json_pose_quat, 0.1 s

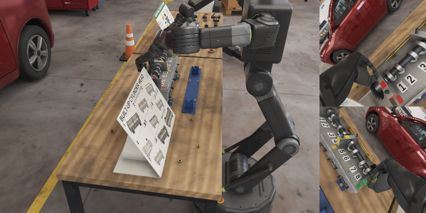R 450 -296 187, 0 1 -100, 89 46 0, 8, tips 15 30 125, 15 63 125, 6 43 73, -10 40 66, -21 39 59. L 514 93 187, 0 0 -100, -98 22 0, 5, tips 17 -33 124, 16 -60 124, 7 -45 63, -10 -43 56, -22 -42 51. Base. Camera 200 1379 860, 16 -82 -55, -98 -18 -1
{"right": {"position": [0.450, -0.296, 0.187], "rotation": [0.003, -0.521, -0.854, -0.002], "gripper": 0.008, "thumb": [0.015, 0.030, 0.125], "index": [0.015, 0.063, 0.125], "middle": [0.006, 0.043, 0.073], "ring": [-0.010, 0.040, 0.066], "little": [-0.021, 0.039, 0.059]}, "left": {"position": [0.514, 0.093, 0.187], "rotation": [0.002, 0.625, -0.781, 0.000], "gripper": 0.005, "thumb": [0.017, -0.033, 0.124], "index": [0.016, -0.060, 0.124], "middle": [0.007, -0.045, 0.063], "ring": [-0.010, -0.043, 0.056], "little": [-0.022, -0.042, 0.051]}, "base": [0.000, 0.000, 0.000]}

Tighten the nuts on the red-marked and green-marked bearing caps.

{"right": {"position": [0.451, -0.296, 0.187], "rotation": [0.002, -0.413, -0.911, -0.001], "index": [0.015, 0.062, 0.125], "middle": [0.006, 0.043, 0.074]}, "left": {"position": [0.515, 0.092, 0.187], "rotation": [0.002, 0.715, -0.699, -0.001], "gripper": 0.004, "index": [0.016, -0.058, 0.124], "middle": [0.007, -0.044, 0.064]}}
